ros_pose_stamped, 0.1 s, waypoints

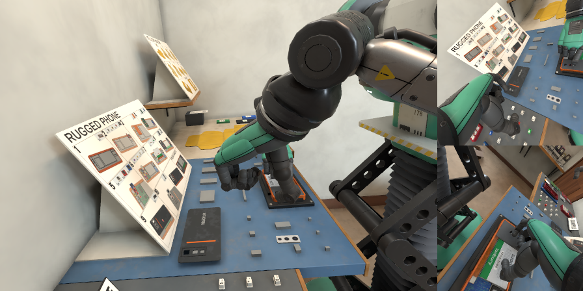R 297 -76 34, -1 -11 -99, -2 99 -11, 36, tips 15 12 112, 15 82 112, 6 44 74, -10 40 66, -21 39 60. L 402 201 164, -11 -11 -99, -75 66 1, 36, tips 15 -12 112, 15 -82 113, 7 -43 74, -10 -40 66, -22 -40 59. Base. Camera 447 508 349, 3 -95 -32, -100 0 -8
right_pose: {position: {x: 0.2969, y: -0.0762, z: 0.0337}, orientation: {x: 0.009, y: -0.999, z: 0.053, w: 0.007}}
right_gripper: {position: 0.0362}
right_thumb: {thumb_x: 0.0153, thumb_y: 0.0116, thumb_z: 0.1117}
right_index: {index_x: 0.0151, index_y: 0.0819, index_z: 0.1123}
right_middle: {middle_x: 0.0060, middle_y: 0.0437, middle_z: 0.0739}
right_ring: {ring_x: -0.0102, ring_y: 0.0401, ring_z: 0.0660}
right_little: {little_x: -0.0214, little_y: 0.0391, little_z: 0.0596}
left_pose: {position: {x: 0.4017, y: 0.2013, z: 0.1643}, orientation: {x: 0.411, y: -0.908, z: 0.028, w: 0.072}}
left_gripper: {position: 0.0357}
left_thumb: {thumb_x: 0.0151, thumb_y: -0.0120, thumb_z: 0.1117}
left_index: {index_x: 0.0153, index_y: -0.0820, index_z: 0.1129}
left_middle: {middle_x: 0.0065, middle_y: -0.0433, middle_z: 0.0740}
left_ring: {ring_x: -0.0099, ring_y: -0.0398, ring_z: 0.0660}
left_little: {little_x: -0.0217, little_y: -0.0396, little_z: 0.0590}
base: {forward: 0.0000, left: 0.0000, turn_left: 0.000}

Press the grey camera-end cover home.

right_pose: {position: {x: 0.2954, y: -0.0804, z: 0.0281}, orientation: {x: 0.009, y: -0.998, z: 0.069, w: 0.001}}
right_gripper: {position: 0.0359}
right_thumb: {thumb_x: 0.0155, thumb_y: 0.0115, thumb_z: 0.1116}
right_index: {index_x: 0.0154, index_y: 0.0820, index_z: 0.1122}
right_middle: {middle_x: 0.0061, middle_y: 0.0439, middle_z: 0.0734}
right_little: {little_x: -0.0208, little_y: 0.0393, little_z: 0.0591}
left_pose: {position: {x: 0.4019, y: 0.2010, z: 0.1644}, orientation: {x: 0.411, y: -0.908, z: 0.028, w: 0.072}}
left_gripper: {position: 0.0362}
left_thumb: {thumb_x: 0.0143, thumb_y: -0.0116, thumb_z: 0.1120}
left_index: {index_x: 0.0152, index_y: -0.0824, index_z: 0.1130}
left_middle: {middle_x: 0.0065, middle_y: -0.0433, middle_z: 0.0741}
left_ring: {ring_x: -0.0099, ring_y: -0.0399, ring_z: 0.0661}
left_little: {little_x: -0.0219, little_y: -0.0396, little_z: 0.0587}
base: {forward: 0.0000, left: 0.0005, turn_left: 0.000}
